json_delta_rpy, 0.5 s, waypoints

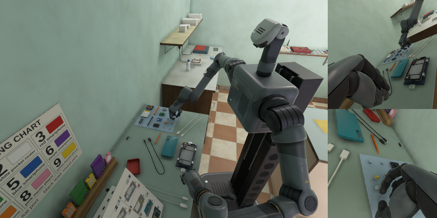R 410 -313 844, 0 0 -100, 90 43 0, 3, tips 17 32 107, 25 61 109, 6 44 75, -13 40 66. L 408 284 981, 8 -43 -90, -34 84 -43, 0, tips 16 -41 123, 24 -52 125, 6 -50 124, -13 -52 121. Base. Camera 530 687 1687, -3 -80 -60, -100 6 -3

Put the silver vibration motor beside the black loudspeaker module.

{"right": {"position": {"x": 4.5, "y": 5.7, "z": 0.1}, "rotation": {"roll": 0.1, "pitch": 0.1, "yaw": -15.2}, "thumb": {"thumb_x": -0.1, "thumb_y": -0.1, "thumb_z": 0.0}, "index": {"index_x": 0.4, "index_y": 0.0, "index_z": 0.0}, "middle": {"middle_x": 0.0, "middle_y": 0.0, "middle_z": 0.1}, "ring": {"ring_x": -0.2, "ring_y": 0.2, "ring_z": -0.7}}, "left": {"position": {"x": 0.2, "y": 0.0, "z": -0.1}, "thumb": {"thumb_x": 0.3, "thumb_y": -3.3, "thumb_z": -0.2}, "index": {"index_x": 0.0, "index_y": 1.8, "index_z": -0.5}, "middle": {"middle_x": 0.0, "middle_y": 0.7, "middle_z": -0.3}, "ring": {"ring_x": -0.5, "ring_y": -0.2, "ring_z": 0.0}}, "base": {"forward": -0.1, "left": 0.0, "turn_left": 0.0}}
